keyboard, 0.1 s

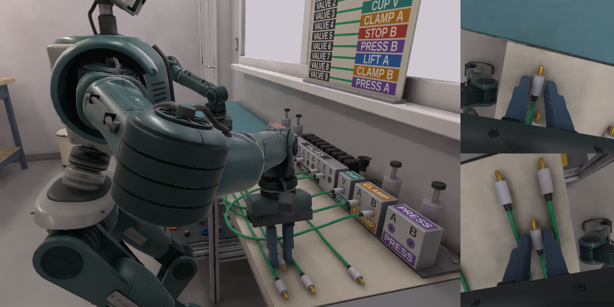R 93 370 453, 6 98 -20, -98 1 -22, 17. L -55 369 1105, -5 98 20, 97 0 23, 20. Base. Camera 1184, 0 34 94, 100 0 0

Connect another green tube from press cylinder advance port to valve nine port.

R> x1
